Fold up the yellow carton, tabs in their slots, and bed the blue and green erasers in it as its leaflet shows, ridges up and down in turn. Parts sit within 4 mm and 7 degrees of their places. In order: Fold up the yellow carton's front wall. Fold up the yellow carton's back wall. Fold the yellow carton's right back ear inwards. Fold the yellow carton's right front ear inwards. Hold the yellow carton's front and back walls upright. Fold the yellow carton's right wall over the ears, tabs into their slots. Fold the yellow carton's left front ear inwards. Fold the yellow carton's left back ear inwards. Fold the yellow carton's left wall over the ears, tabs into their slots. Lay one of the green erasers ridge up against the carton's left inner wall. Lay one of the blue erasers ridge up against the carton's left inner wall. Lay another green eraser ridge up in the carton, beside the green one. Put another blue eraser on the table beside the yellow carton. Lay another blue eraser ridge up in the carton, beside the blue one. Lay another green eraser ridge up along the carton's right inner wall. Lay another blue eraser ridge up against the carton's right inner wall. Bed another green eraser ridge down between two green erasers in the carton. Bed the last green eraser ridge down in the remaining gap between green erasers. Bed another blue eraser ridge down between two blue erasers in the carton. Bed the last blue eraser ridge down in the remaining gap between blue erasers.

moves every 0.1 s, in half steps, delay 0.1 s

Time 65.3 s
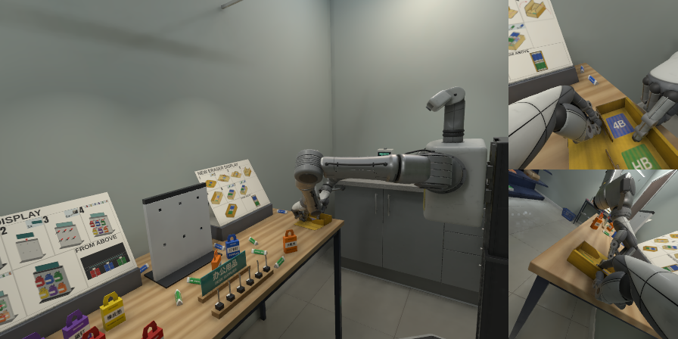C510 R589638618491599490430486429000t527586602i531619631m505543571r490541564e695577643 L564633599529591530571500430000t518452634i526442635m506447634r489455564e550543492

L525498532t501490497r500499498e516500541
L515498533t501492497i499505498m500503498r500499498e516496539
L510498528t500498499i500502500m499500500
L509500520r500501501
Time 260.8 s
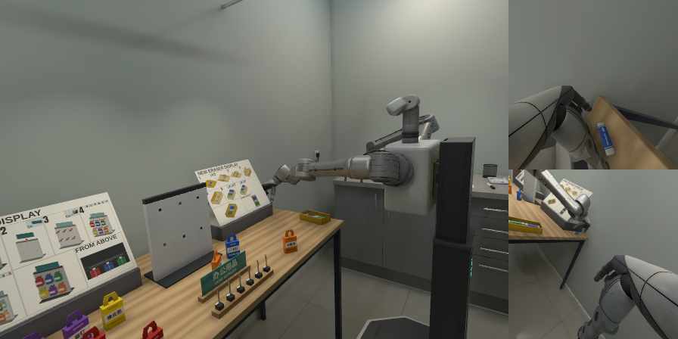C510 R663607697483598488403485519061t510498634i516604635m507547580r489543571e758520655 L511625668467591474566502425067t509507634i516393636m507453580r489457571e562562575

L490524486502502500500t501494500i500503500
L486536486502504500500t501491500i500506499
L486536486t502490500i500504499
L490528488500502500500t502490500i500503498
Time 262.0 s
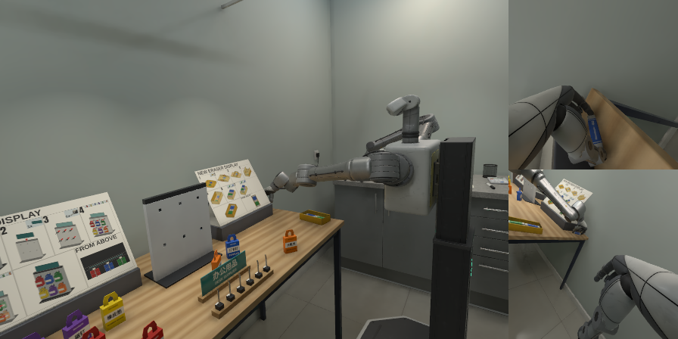C510 R663607697483598488403485519061t510498634i516604635m507547580r489543571e758520655 L507635665466591474564502423042t512489634i516408635m507453577r489457569e562568574

Lt501487499i501510500m500500497r500500497
Lt501488499m500500497r500500497
Lt500488499i500511500m500500497r500500497
L505484495500500498500t500488499m500500497r500499497
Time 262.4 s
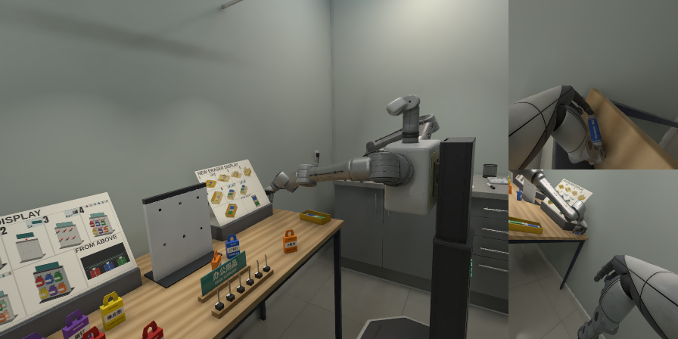C510 R663607697483598488403485519061t510498634i516604635m507547580r489543571e758520655 L507635665466591474564502423041t512488634i516409636m507453573r489457565e562568574

L513456492503500496500t501488499m500500497r500499497
L528424480506498491500t501488499m500500497e445434467
L545406457509494481500t501488499m500499497r500499498e424414445
L563412433513492472500t500488499
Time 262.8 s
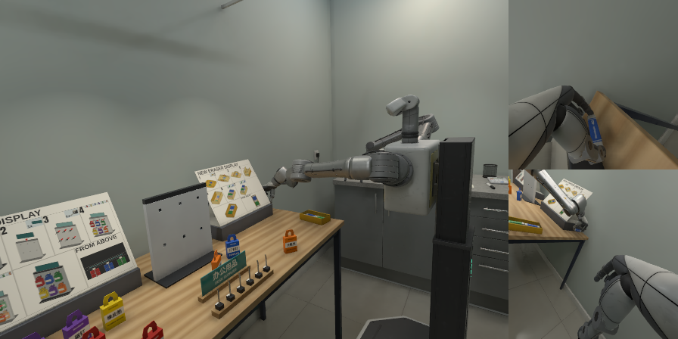C510 R663607697483598488403485519061t510498634i516604635m507547580r489543571e758520655 L512623662472593478565501424040t512487634i516409636m507452569r489455562e551556565

L580436418514492462500t500488499r500499499
L592466409515490456500t500488499r499498499
L596486404518490454500t500488499e435498398
L596496404518490452500t500488499i501511499e445510400
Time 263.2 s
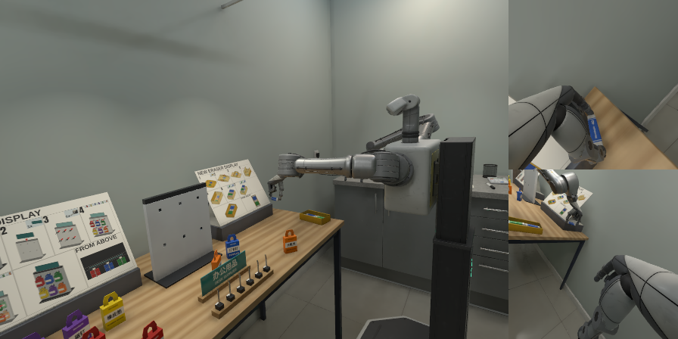C510 R663607697483598488403485519061t510498634i516604635m507547580r489543571e758520655 L532615646499599490569494428041t512487634i516409636m507452568r489453560e535550543

L597498402518490452500t500488499e454518397
L597500402516490452500t500488499e463528401
L599502400516490452500t500488499e470534398
L596502404518490452500t500488499e478540399
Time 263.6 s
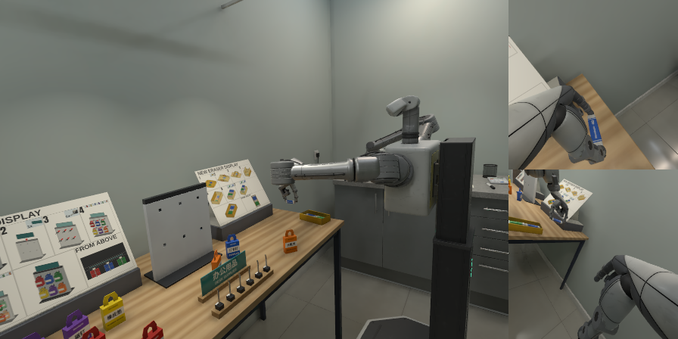C510 R663607697483598488403485519061t510498634i516604635m507547580r489543571e758520655 L553614627530595505570482431040t512487634i516409635m507452568r488453560e527555521

L596510406518490454500t500488499e484548398
L589514415515492458500t500488499
L577522425514494464500t500488499
L553522446510496473500t500488499
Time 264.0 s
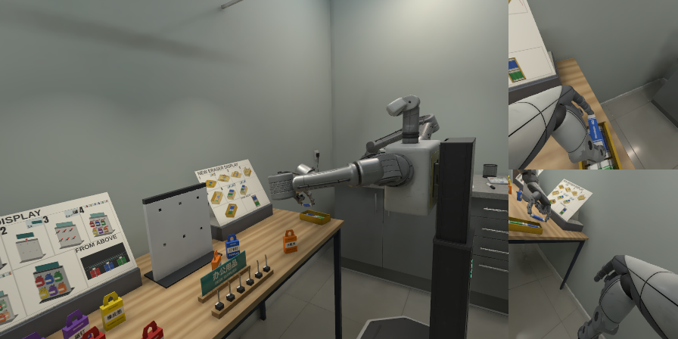C510 R663607697483598488403485519061t510498634i516604635m507547580r489543571e758520655 L572617611553582519568471433040t512487634i516409635m507452568r488453560e525566502

L527512472505498485500t500488499
Lt500488499
Lt500488499
Lt500488499
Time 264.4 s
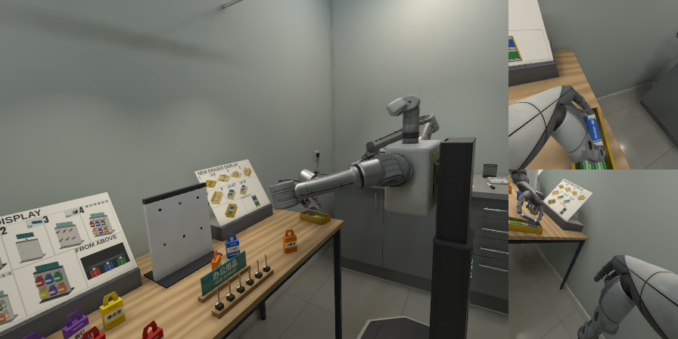C510 R663607697483598488403485519061t510498634i516604635m507547580r489543571e758520655 L575618608559578521567468433040t512487634i516409635m507452568r488453560e526570498

L501510496t500488499
L501532494t500488499
L503546496t500488499
L502542498500498500500t500488499
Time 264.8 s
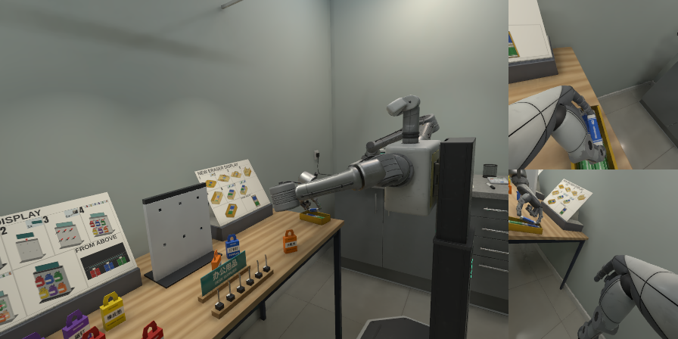C510 R663607697483598488403485519061t510498634i516604635m507547580r489543571e758520655 L576624608559578521566468433040t512487634i516409635m507452568r488453560e527574498

L500528498t500488499
L501518496t500488499
L501510496t500488499
Lt500488499i501510500
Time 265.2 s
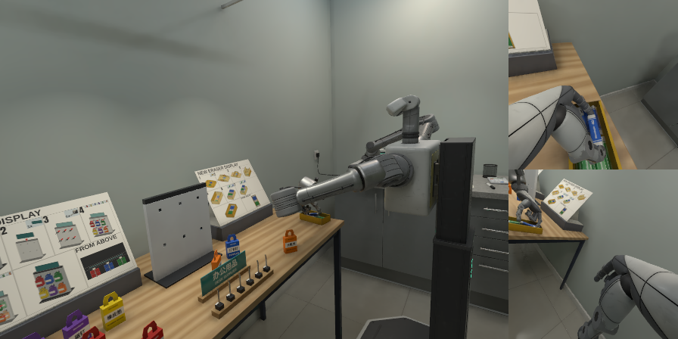C510 R663607697483598488403485519061t510498634i516604635m507547580r489543571e758520655 L576628608558578521567468433040t512487634i516409635m507452568r488453560e527577498

Lt500489499
Lt500488499
Lt499488499
Lt500492500i500507500
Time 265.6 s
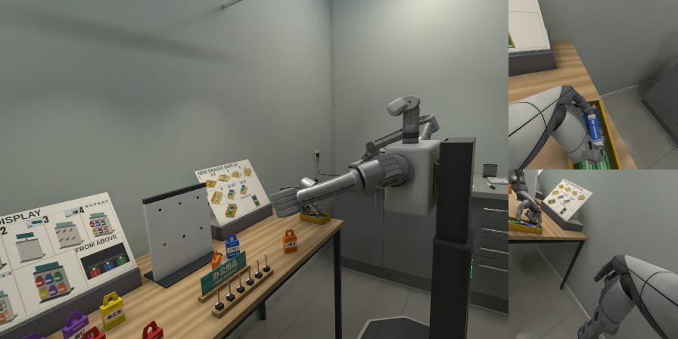C510 R663607697483598488403485519061t510498634i516604635m507547580r489543571e758520655 L576628608559578521567468433040t512487634i517409635m507452568r488453560e528577498

Lt500498500i500502500
Lt500501500i500499500
hold
Lt500501500i500499500
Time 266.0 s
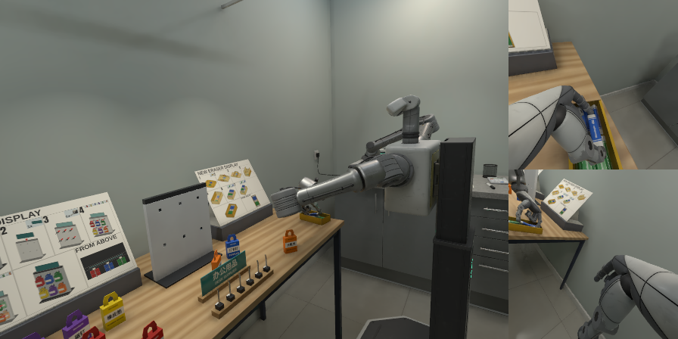C510 R663607697483598488403485519061t510498634i516604635m507547580r489543571e758520655 L576629608559578521567468433043t512489634i517407635m507452568r488453560e528578498

hold
Lt499503500i500497500
Lt499504500i500496500
Li500495500
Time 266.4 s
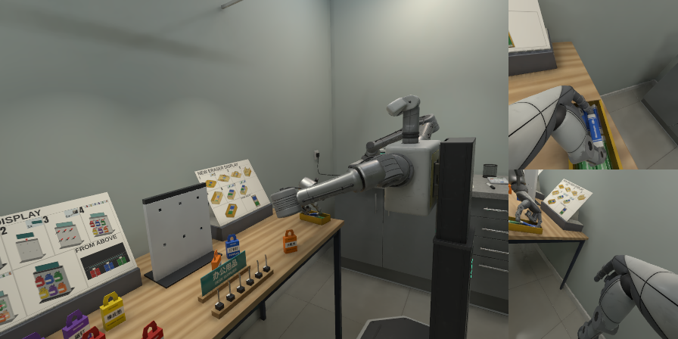C510 R663607697483598488403485519061t510498634i516604635m507547580r489543571e758520655 L576629608558578521567468433047t512492634i517405635m507452568r488453560e528578498

Lt500501500
L500498498504500503500
L500494498514500512500i501498500
L502490498525500522500
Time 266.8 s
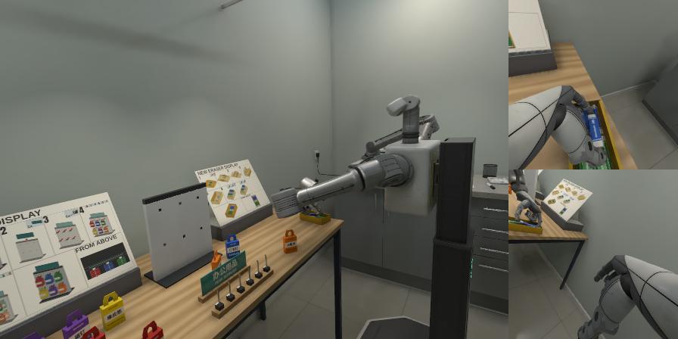C510 R663607697483598488403485519061t510498634i516604635m507547580r489543571e758520655 L576628608556580524568473432050t512493634i517402635m507452568r488453560e528579497

L503488496528500525500i501500500m500500501r500501501e514542474
L503488496530500525500t500501500i500502500m500501504r500502504e516544474
L502488498529500523500t500502500i499502500m500502507r501503507e519548473
L500492500525500520500m500500506r501501506e520548477
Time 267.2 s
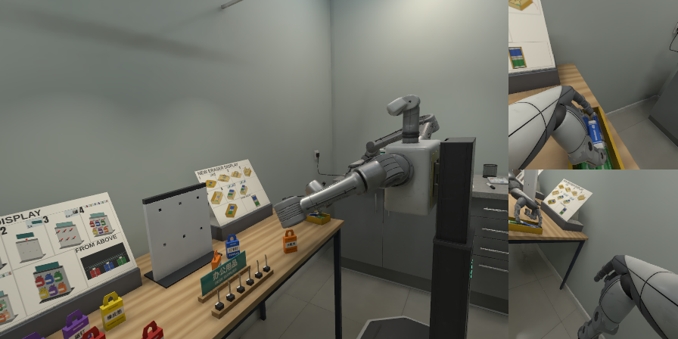C510 R663607697483598488403485519061t510498634i516604635m507547580r489543571e758520655 L575626609541582540571499429049t511494634i517403635m507453572r489455564e531588492

L493494503520500515500m500500504r500501504e517534484
L491498509515500510500r500500501
L490500511511500508500
L490502511509500508500m500500501
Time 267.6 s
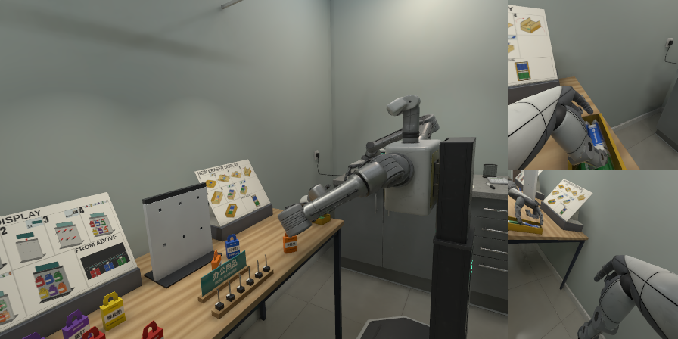C510 R663607697483598488403485519061t510498634i516604635m507547580r489543571e758520655 L573626611533581548570513430050t511495634i517403635m507453576r489456568e534594490

L489500508r500500501
L491500509
L491500509t500499500
L491498507
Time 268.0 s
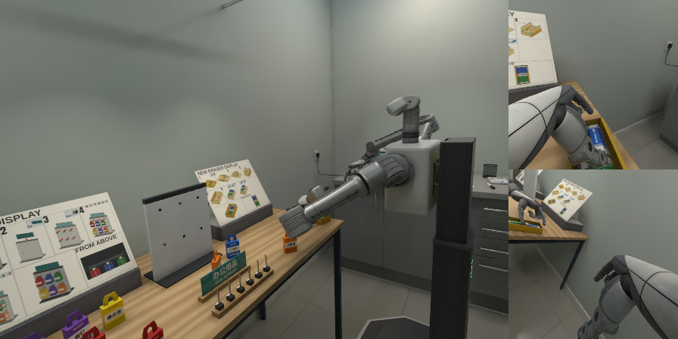C510 R663607697483598488403485519061t510498634i516604635m507547580r489543571e758520655 L571626613532581550570516430051t511495634i517403635m507453577r489456569e534595490

L496484501497500495500
L500468498489500490500
L503454494481500483500t500498500
L503452492477500480500t500499500m500500501r500500501e467414527
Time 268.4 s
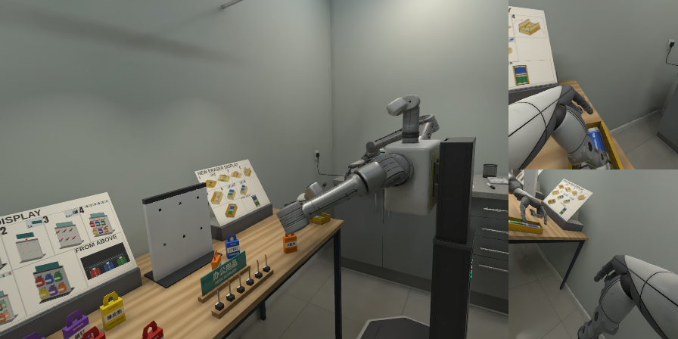C510 R663607697483598488403485519061t510498634i516604635m507547580r489543571e758520655 L571621614537581544570506429050t511494634i517403635m507453577r489456569e531587493

L503466494484500487500t500501500m500500502r500500502
Lt500501500m500500503
L501496496
Lr500501501
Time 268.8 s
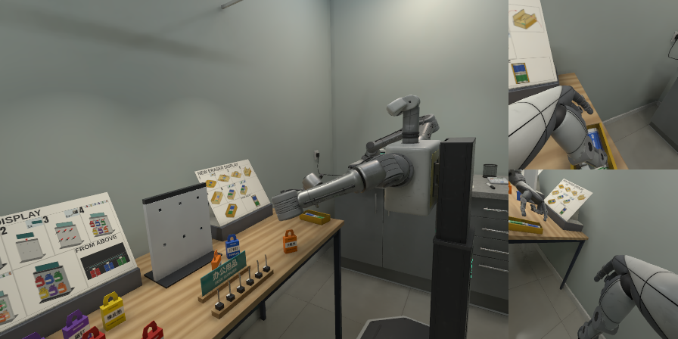C510 R663607697483598488403485519061t510498634i516604635m507547580r489543571e758520655 L572617613542582539571497429050t511495634i517403635m507453580r489456570e528579495

hold
Lt500501500i500499500
L497492479495502507500t499505500i499496500
L492480450487502516500t499508500i500492500
L487472431482502523500t499510500i500490500
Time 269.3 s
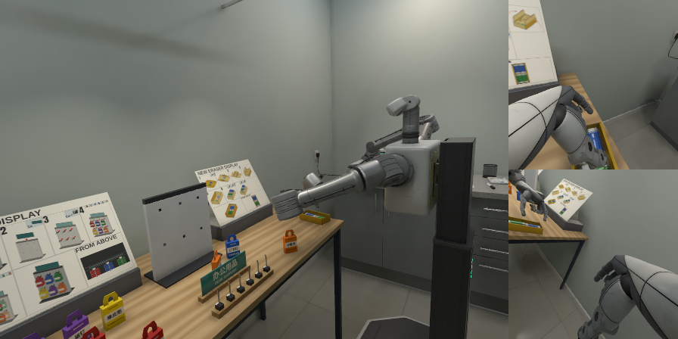C510 R663607697483598488403485519061t510498634i516604635m507547580r489543571e758520655 L571616610540584536570498429055t511498634i516400636m507453580r489457571e527575493

L488472425480504525500t498510499i500490499e489426482
L502478448482506521500t499507499i500494499e483382505
L507486471488506514500i500497499e485328530
L496490477491502509500e502294539
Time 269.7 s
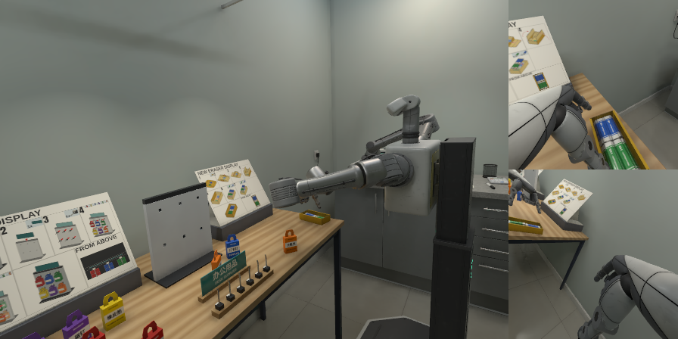C510 R663607697483598488403485519061t510498634i516604635m507547580r489543571e758520655 L570612598527593525568500427072t509509633i516389635m507453580r489457571e524553494

L490490476493500505500e520308540
L492490476493500505500e531336544
L492490474493500505500e539358545
L492492476493500507500e542382543
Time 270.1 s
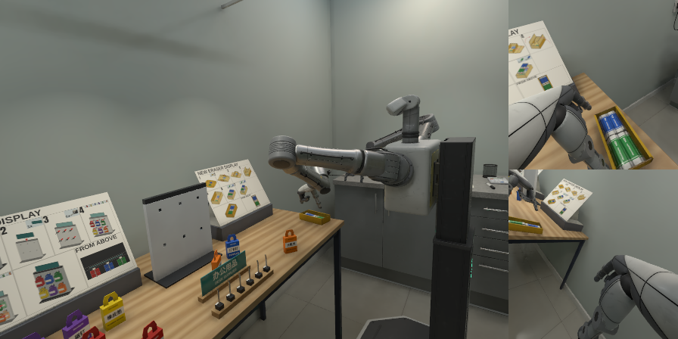C510 R663607697483598488403485519061t510498634i516604635m507547580r489543571e758520655 L569611594523595521568500427072t509510633i516390635m507453580r489457571e529519501

L493490479493500507500e542402539
L492490472491502509500e557392550
L492490472491502509500e554406543
L495492483
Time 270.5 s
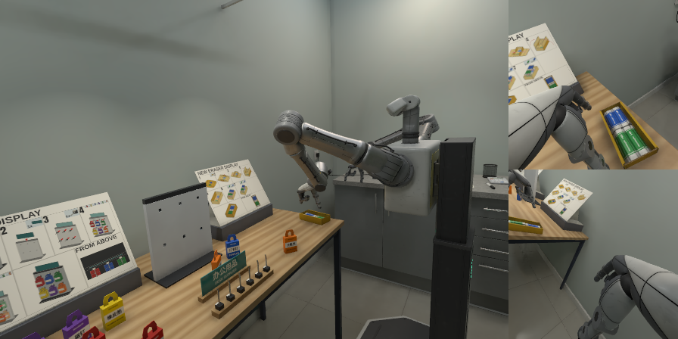C510 R663607697483598488403486519061t510498634i516604635m507547580r489543571e758520655 L567609589518597517568500427072t509510633i516390635m507453580r489457571e539499509

hold
hold
hold
hold
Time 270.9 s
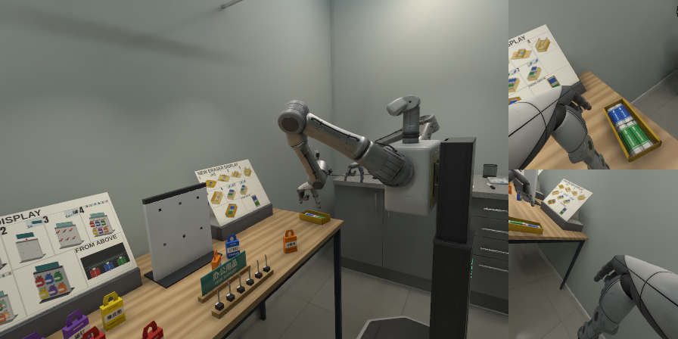C510 R663607697483598488403486519061t510498634i516604635m507547580r489543571e758520655 L566609587517598515568500427072t509510633i516390635m507453580r489457571e540497510

hold
hold
hold
hold
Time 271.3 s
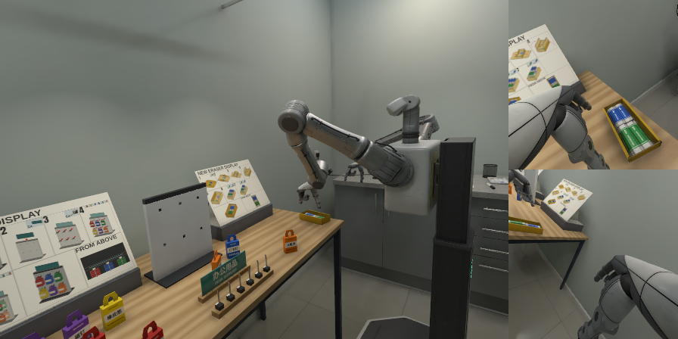C510 R663607697483598488403485519061t510498634i516604635m507547580r489543571e758520655 L566608588516598515568500427072t509510633i516390635m507453580r489457571e540497510

hold
hold
hold
hold
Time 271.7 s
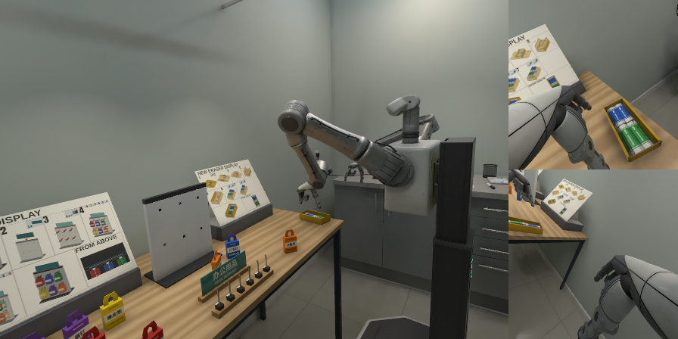C510 R663607697483598488403485519061t510498634i516604635m507547580r489543571e758520655 L566609588516598515568500427072t509510633i516390635m507453580r489457571e540497510

hold
hold
hold
hold
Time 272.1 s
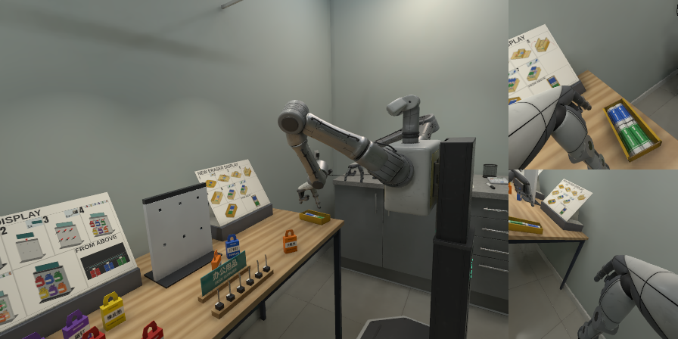C510 R663607697483598488403485519061t510498634i516604635m507547580r489543571e758520655 L566609588516598515568500427072t509510633i516390635m507453580r489457571e540497510

done
